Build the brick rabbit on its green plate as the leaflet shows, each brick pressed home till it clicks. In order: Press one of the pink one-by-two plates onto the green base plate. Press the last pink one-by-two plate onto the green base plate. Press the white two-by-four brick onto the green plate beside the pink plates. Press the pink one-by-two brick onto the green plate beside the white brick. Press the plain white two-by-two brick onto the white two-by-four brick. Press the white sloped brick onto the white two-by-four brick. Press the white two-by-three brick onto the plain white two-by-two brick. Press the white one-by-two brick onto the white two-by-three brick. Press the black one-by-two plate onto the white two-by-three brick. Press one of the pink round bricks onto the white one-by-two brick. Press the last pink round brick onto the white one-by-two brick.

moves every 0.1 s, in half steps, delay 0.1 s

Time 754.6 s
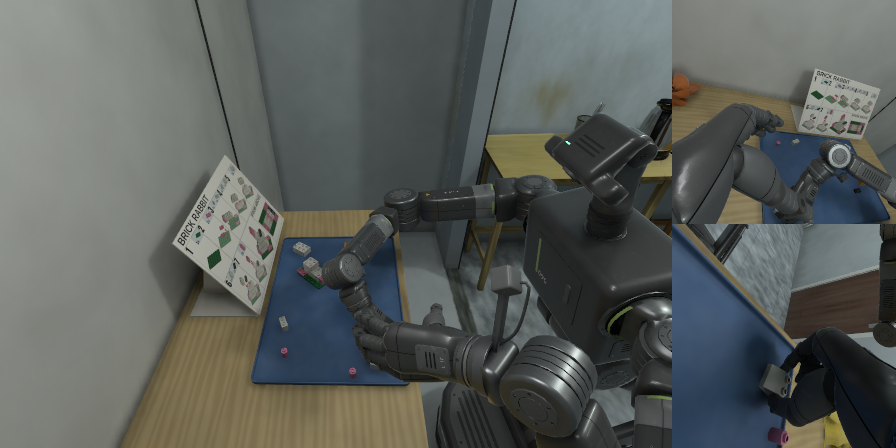C539 R514692364484587454595500468014t515527624i515568625m507543571r490540563l479539557e539653455 L518615335492554584599496511096t515512623i521394624m504394625r487393622l472396602e584649262

R486480537500530500500m500500497r500500497l500500498
R481476545500538500500m500500497r500500497l500500498e513484564
R478476548499540501500m500500497r500500497l500500498
R478476548499542501500
R478476548500542500500m500500497r500501498l500501498
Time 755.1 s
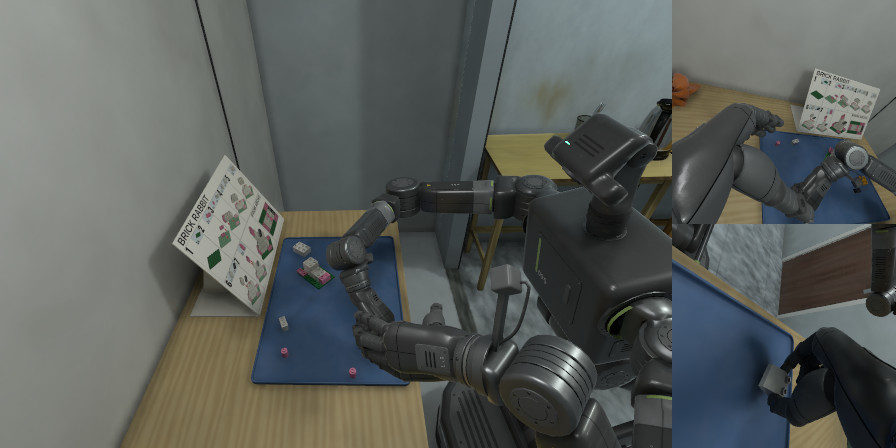C539 R509688373472587460582500443014t515527624i515567625m507544567r490540559l479540554e542650470 L518615335493554584599496511096t515512623i521394624m504394625r487393622l472396602e584649262

R478474548500542500500
R478474548500540500500
R478476551500542500500m500501498r499501499l500501499e523476551
R476476550500542500500e523474545
R478476548499542501500e523474542
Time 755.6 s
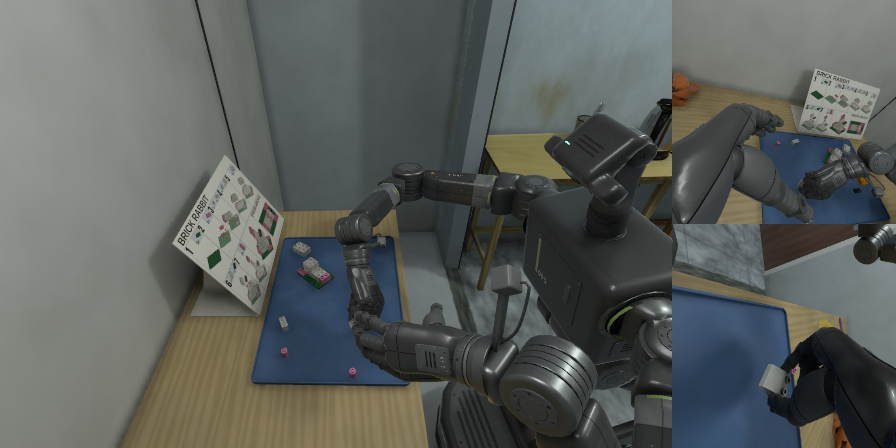C539 R503682385460587473557500418014t515527624i515567625m507544563r490541557l478541552e548645482 L518615335493554584599496511096t515512623i521394624m504394625r487393622l472396602e584649262

R478480545499540501500t501520494r500501499l500500499
R476488547500540500500
R475492548500542500500
R475496548500542500500
R476498547499542501500
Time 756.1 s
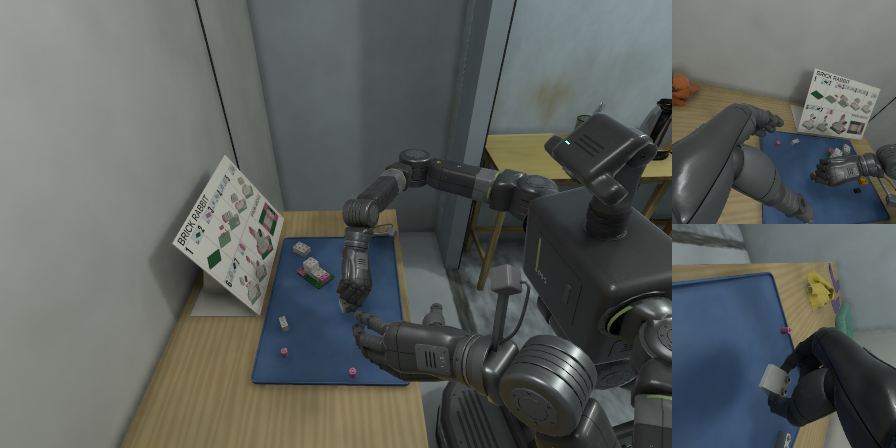C539 R496679398453587488524500403014t515527624i515567625m507545563r490542556l478542551e553641491 L518615335492554584599496511096t515512623i521394624m504394625r487393622l472396602e584649262

R476498547500542500500
R476498547500542500500e516484518
R476498547500542500500e514484517
R475500545499540501500e513488515
R475502545500540500500
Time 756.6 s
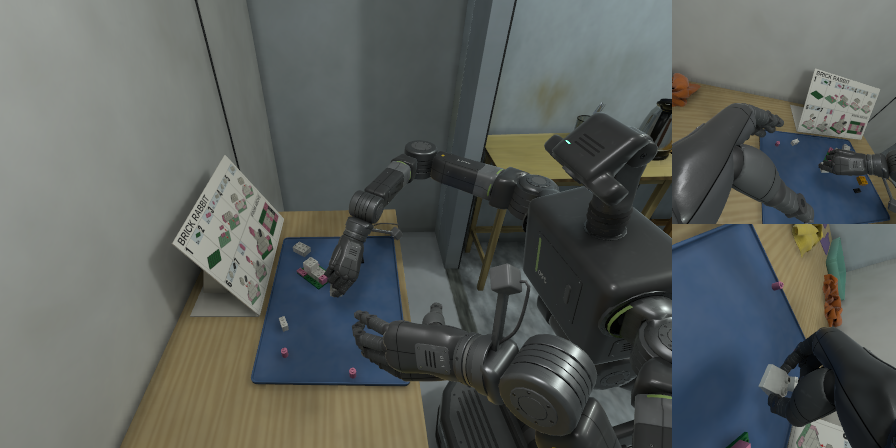C539 R490679410451587505489500401014t515527624i515567625m507545563r490542556l478542551e557637496 L518615335492554584599496511096t515512623i521394624m504394625r487393622l472396602e584649262

R473498547500542500500
R475498545500542500500
R475498548500542500500
R473498547501542501500
R473498547501542501500
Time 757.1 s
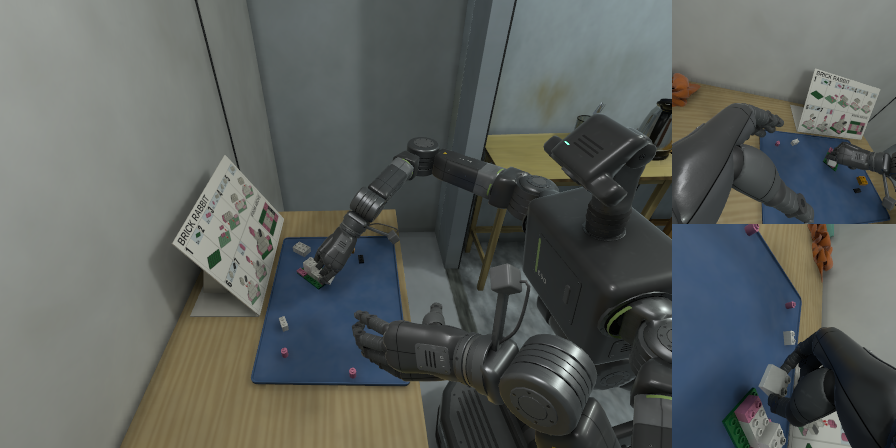C539 R484680420456587520458500409014t515527624i515567625m507545563r490542556l478542551e558637497 L518615335492554584599496511096t515512623i521394624m504394625r487393622l472396602e583649262

R476500544500540500500
R478500543500536500500
R483498531500526500500
R492496517501516501500
R497498506
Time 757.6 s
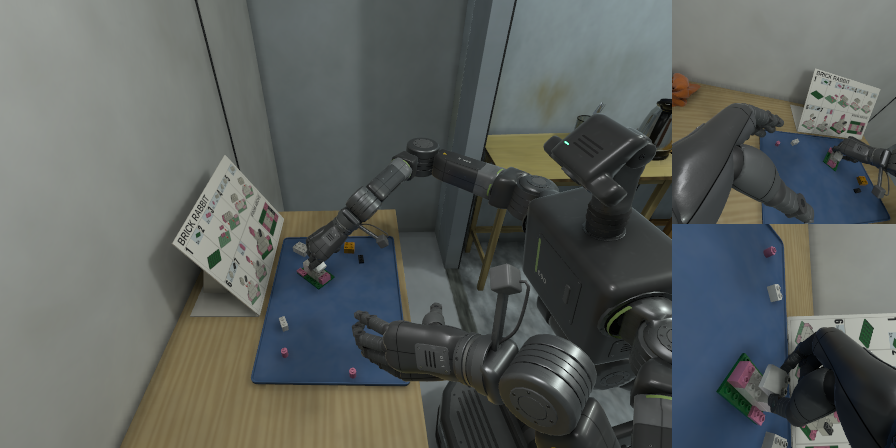C539 R478680432464587533432500427014t515527624i515567625m507545563r490542556l478542551e558637497 L518615335493554584599496511096t515512623i521394624m504394625r487393622l472396602e584649262

hold
R503498500500500500500
R503498500
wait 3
R501498499
hold
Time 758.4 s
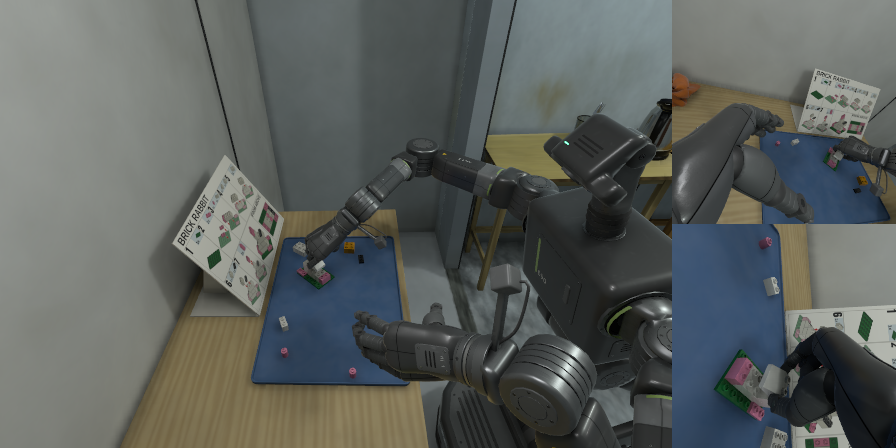C539 R477680432465587534430500429014t515527624i515567625m507545563r490542556l478542551e558637496 L518615335492554584599496511096t515512623i521394624m504394625r487393622l472396602e584649262

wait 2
R504502501499500499500
R506508500497502497500
R504512501
R504514501
R501514501
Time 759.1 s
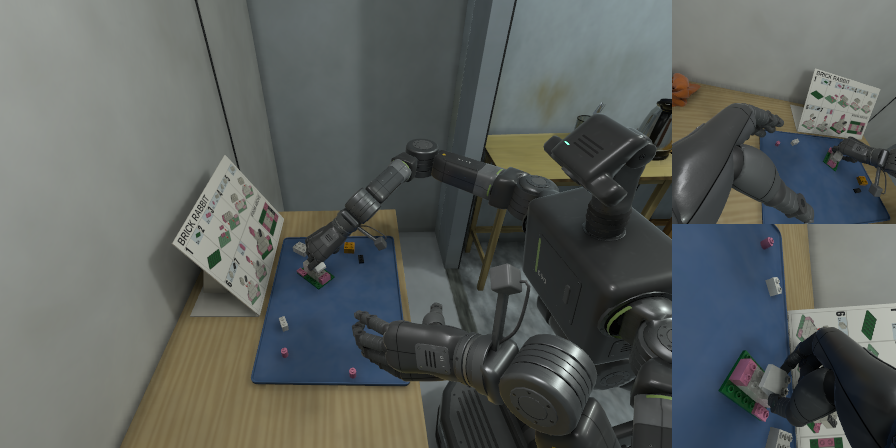C539 R478682432466588534429500429014t515527624i515567625m507545563r490542556l478542551e557638496 L518615335492554584599496511096t515512623i521394624m504394625r487393622l472396602e584649262

R500512503
R500508503
R501504501
R503504500
R503504500e500494500
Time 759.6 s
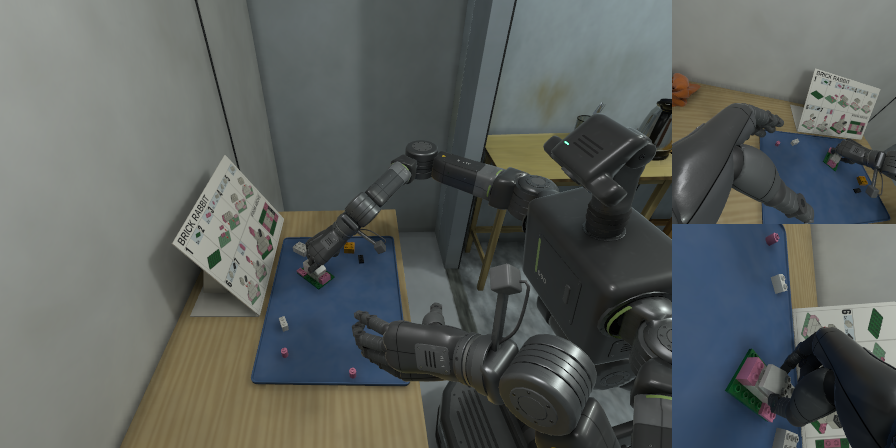C539 R478685432466588534429500429014t515527624i515567625m507545563r490542556l478542551e558639496 L518615335492554584599496511096t515512623i521394624m504394625r487393622l472396602e584649262

R503504500e500496500
R501506501
R501508501
R501510501
R504514501
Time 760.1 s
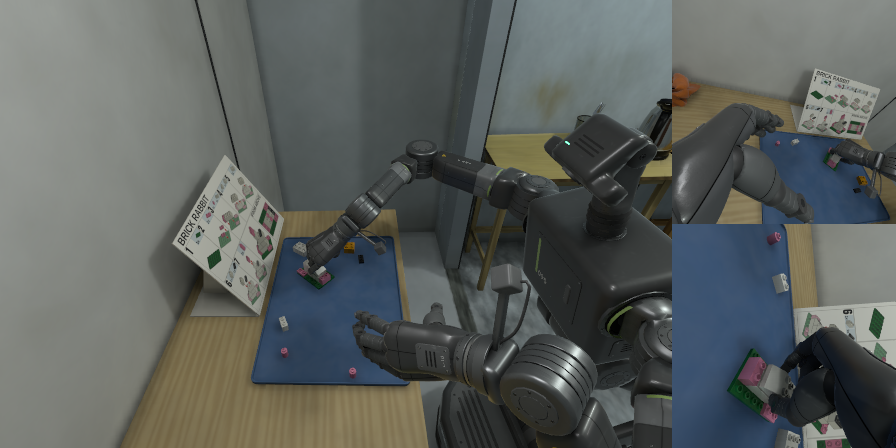C539 R478686432466588533429499429014t514527624i515567625m507545563r490542556l478542551e558639496 L518615335492554584599496511096t515512623i521394624m504394625r487393622l472396602e584649262

R504516501
R503518503
R503516503t504520494r500501500
R503518503
R503522503
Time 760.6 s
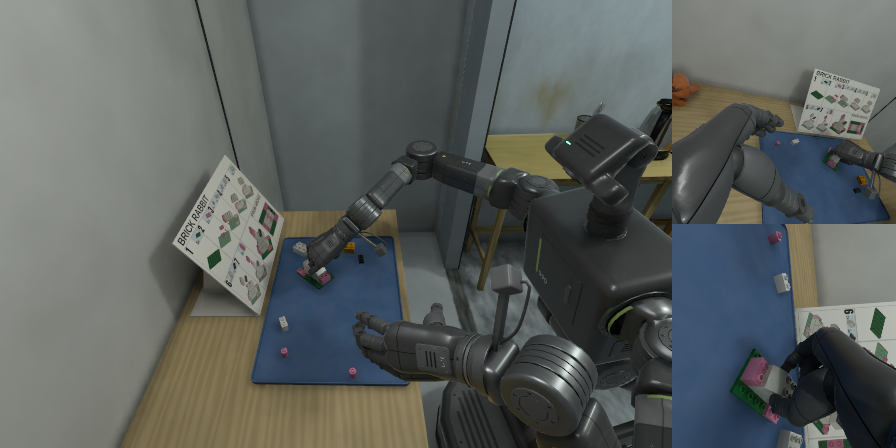C539 R478687432465588533429499429014t513527624i515567625m507545563r490543556l478542551e558640497 L518615335492554584599496511096t515512623i521394624m504394625r487393622l472396602e583649262

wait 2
R504516504
Rt506520494i503481494
hold
R503510503t503510498i501490498
R501502501t499500500i500499500
R501494501t500499500i500501500
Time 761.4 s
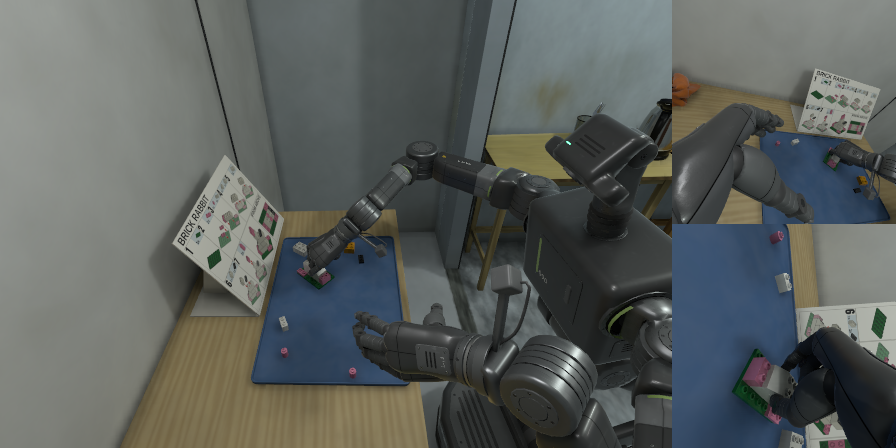C539 R478687432465588533429499429014t512527623i515568625m507545563r490543556l478542551e558640497 L518615335492554584599496511096t515512623i521394624m504394625r487393622l472396602e583649262

R500490503t500498500i500501500
R500486503t500498500i500502500
R501488501t500498500i500502500
R503488500t500497500i500503500
R503486500t501496500i500503500m500499504r500499502l500499501
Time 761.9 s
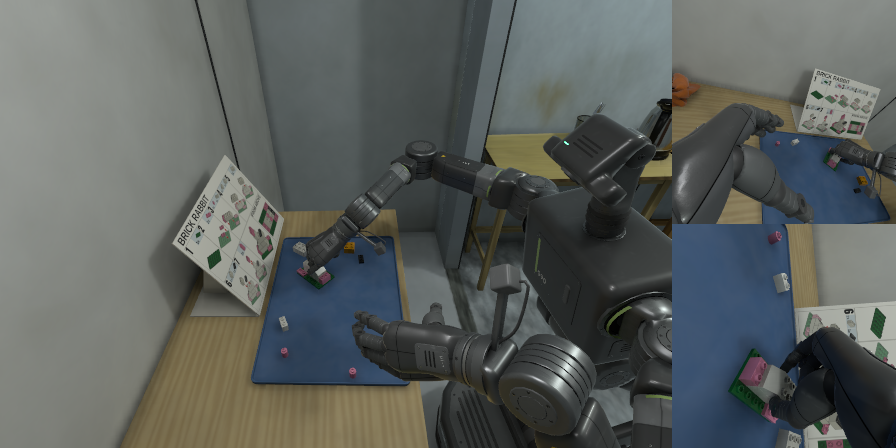C539 R478686432466588534429500429020t512523624i514571625m507545563r490543556l478542551e558639496 L518614335492554584599496511096t515512623i521394624m504394625r487393622l472396602e584649262

R496478510500498500500t502497500i500503500m500499506r500500504l501498505
R489466528500496500500m500500506r500499504l500499504
R476468555501492501500m499500506r500497504l501499503
R465486584503488503500t501499500m499500506r500498504l501498503e527496527
R457514601503486503500t501499501r500499505e528506528
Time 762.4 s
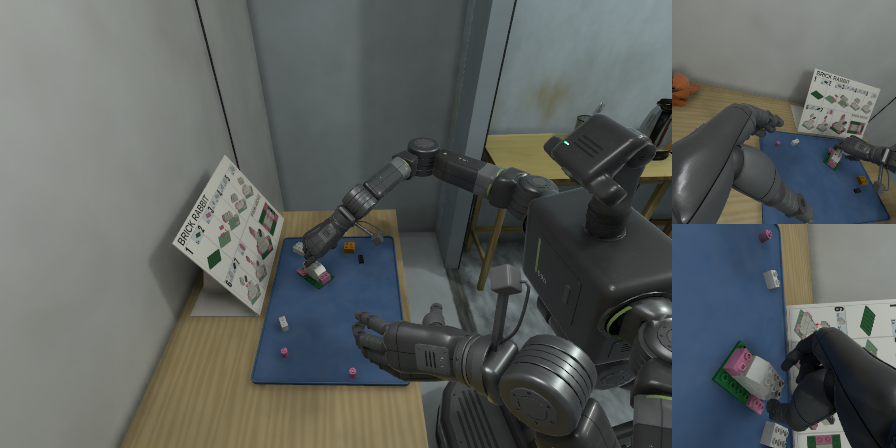C539 R474680439465588533432500427024t514520624i514574625m506544571r490540561l478540555e561637500 L518615335492554584599496511096t515512623i521394624m504394625r487393622l472396602e584649262

R454532604501486504500l501499502e523514522
R462534587501488504500l500500501
R475522557501492504500l500501501
R489510528
R497502509501498501500l500501501
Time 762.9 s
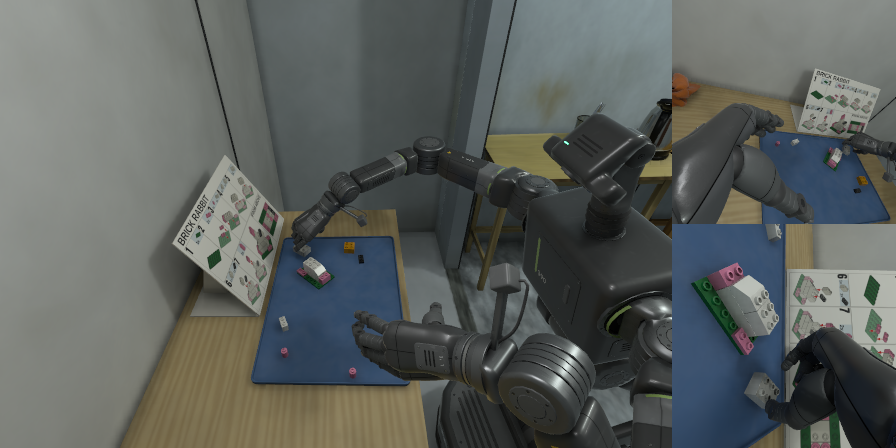C539 R465686459460586530439499421025t515519625i515575625m506543574r490540566l479538558e565640504 L518615335492554584599496511096t515512623i521394624m504394625r487393622l472396602e584649262

R501498501l500500501
hold
hold
R503508500
R503516500
R503522500
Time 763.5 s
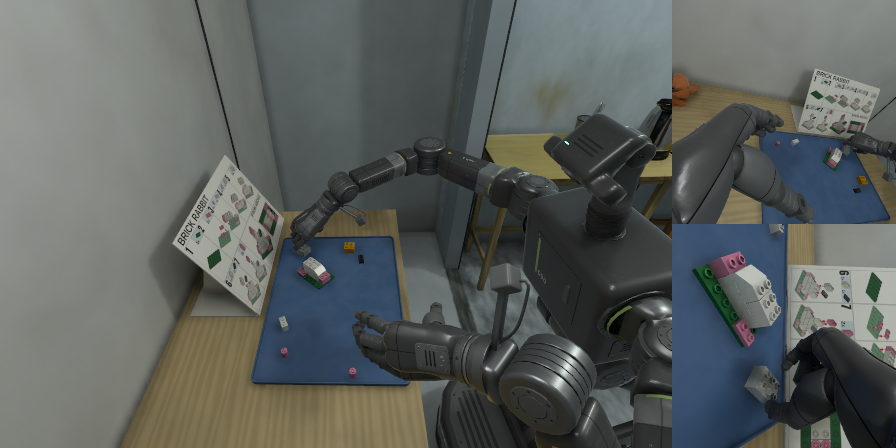C539 R465688460459586531440500420025t515519625i515575625m506543574r490540566l478539559e565641504 L518615335492554584599496511096t515512623i521394624m504394625r487393622l472396602e584649262

R501520499501500501500t500504500i500498501
R501516499t500506500i500496501
R501510499i500495500
R503506500t500505500i500492500
R503504500t500505500i500492500
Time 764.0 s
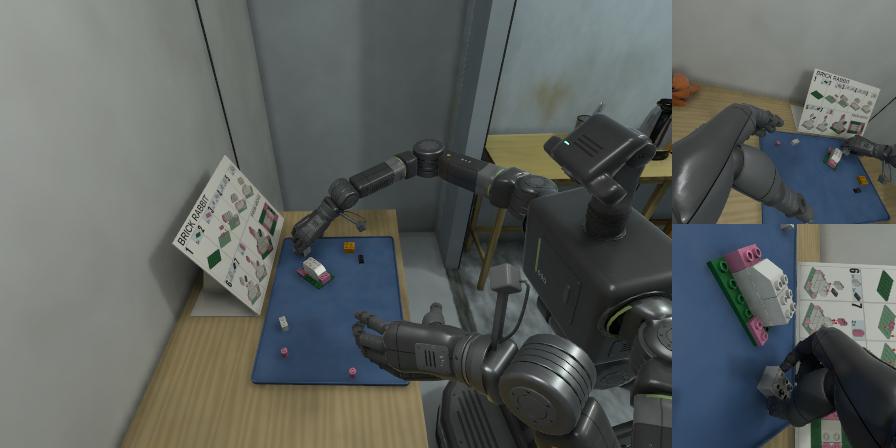C539 R465692460459585531440500420019t515524625i515572626m506543574r490540566l478539559e565642504 L518615335492554584599496511096t515512623i521394624m504394625r487393622l472396602e584649262

Rt500505500i500496500
Rt501505499i501493498
Rt502513496i502485495m500500498r500500498l501501498
R501498499t503520493i504478492m500500497r500500497
R504490493t503521493i504478493m500500497l501501497
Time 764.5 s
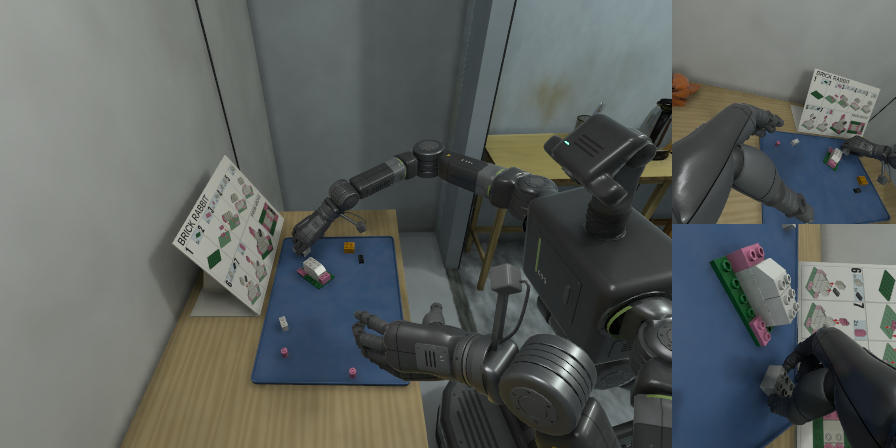C539 R465693460459586531440500420014t515526624i515567625m506544572r490540564l479539558e565643504 L518615335492554584599496511096t515512623i521394624m504394625r487393622l472396602e584649262

R507476484500502500500t502522493m500500497r500500497
R512448465500506500500m500500497r500500497l500500498
R518426448500510500500m500500497r500500497l500500498
R524424433500510500500t503522494i502478493m500500497r500500497l500500498e481466482
R525440432500512500500e476470476
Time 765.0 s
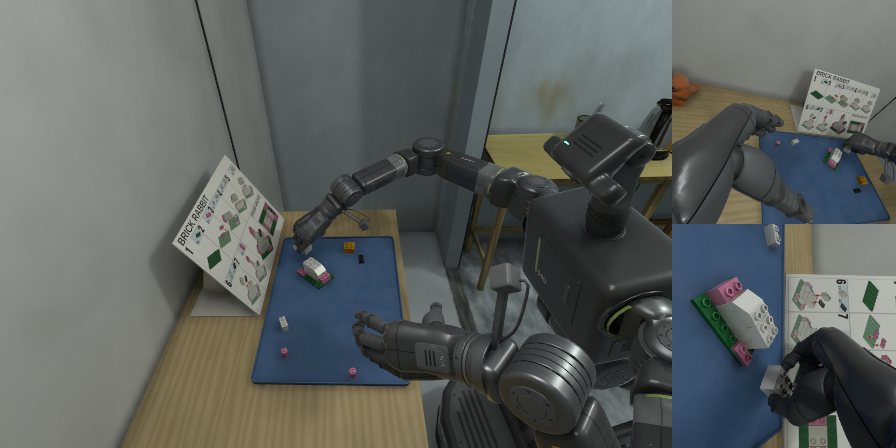C539 R468681451460586533436500424014t514527624i516567625m506544568r490540560l479540554e563638502 L518615335493554584599496511096t515512623i521394624m504394625r487393622l472396602e584649262

R524472431500512500500m500500497r500501497l500501498e474484475
R522500438500510500500e474498475
R517508455500506500500m500500497l500501498e481500479
R511506474500504500500m500501498r499501499
R507502490
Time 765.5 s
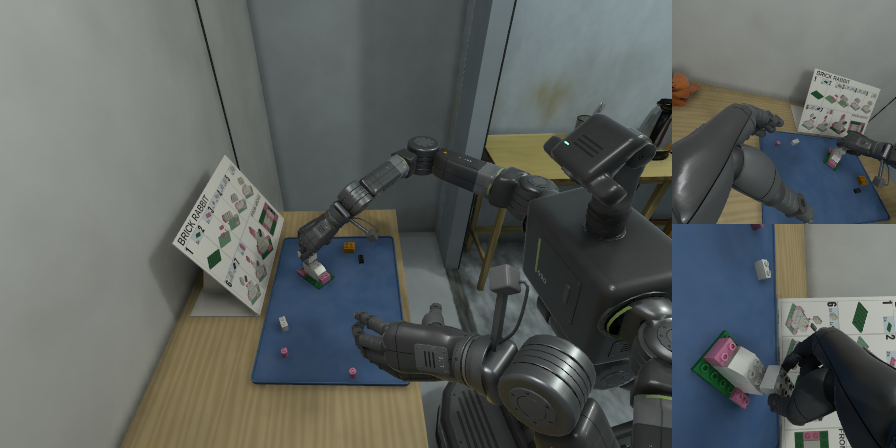C539 R472678438463586536430500428014t515527624i516567625m506544564r490541557l478541552e558636497 L518614335493554584599496511096t515512623i521394624m504394625r487393622l472396602e584648262

hold
Rt503522493r500501499l500501499
R500498500
hold
R503498500
R501502501501502504500
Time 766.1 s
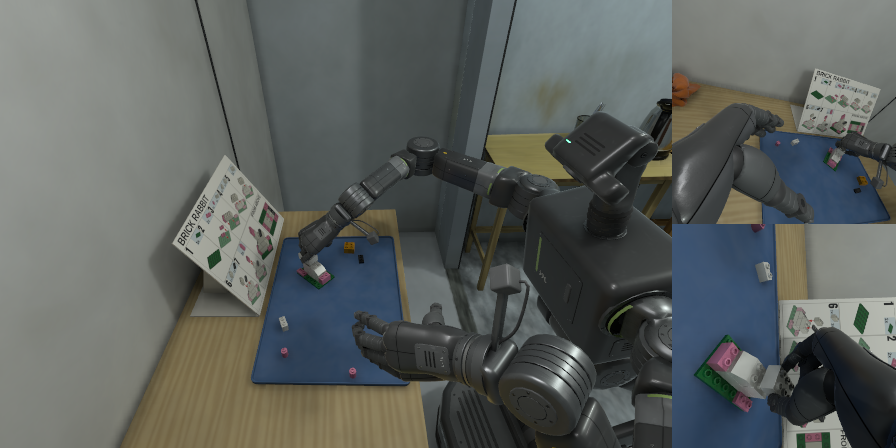C539 R472679437463586536430500429014t515527624i516567625m506545563r490542556l478542551e558636497 L518615335493554584599496511096t515512623i521394624m504394625r487393622l472396602e584648262

R501504501
R501504501
R501502501499500501500
R501504501
R503504500
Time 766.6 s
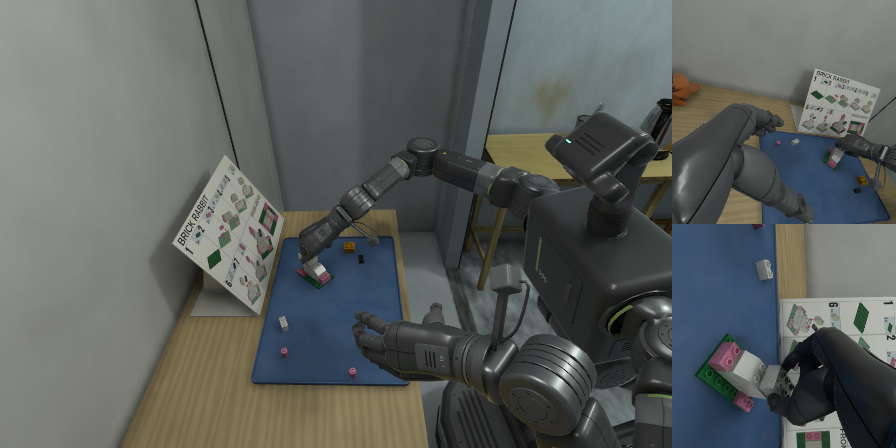C539 R472680438462585537429499429014t515527624i516567625m506545563r490542556l478542551e558637497 L518615335492554584599496511096t515512623i521394624m504394625r487393622l472396602e584648262

R503506500
R501508501
R503512503t505521493r500501500
R503514503
R503516503
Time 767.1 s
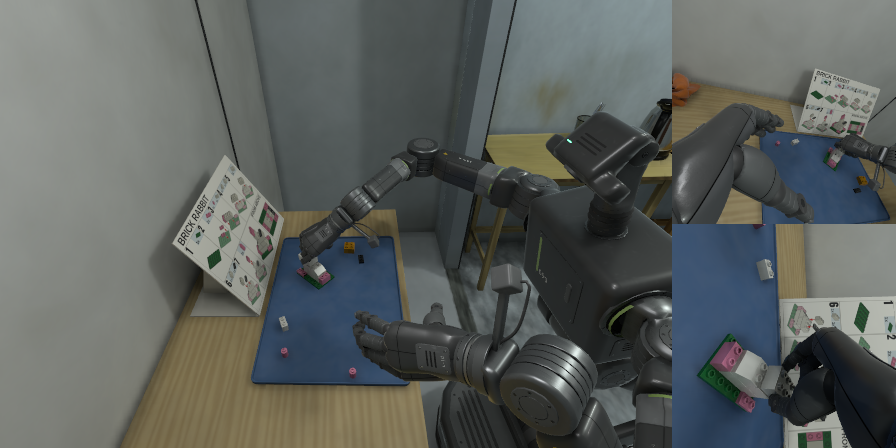C539 R472681438461585536429498429014t514527624i515567625m506545563r490543556l478542551e558638497 L518615335492554584599496511096t515512623i521394624m504394625r487393622l472396602e584648262

R503518503
R503520503
R503518503
R503522503
R504522504
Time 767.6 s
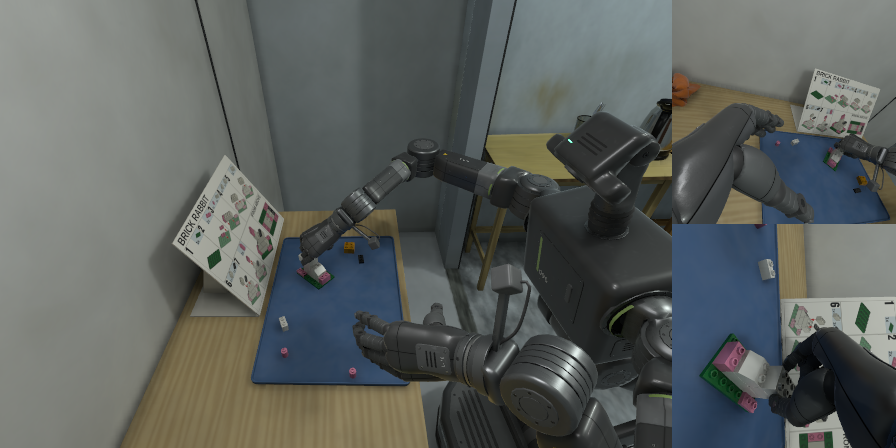C539 R472682437460584536430497429014t513527624i515567625m506545563r490543556l478542551e558638497 L518615335492554584599496511096t515512623i521394624m504394625r487393622l472396602e584648262

R504522504
Rt508521494i503479493
R503520503
hold
R503518503t506516496i502484496
R503508503t502506499i501495499
R501500501t500499500i500501500
R500492503t500499500i500501500
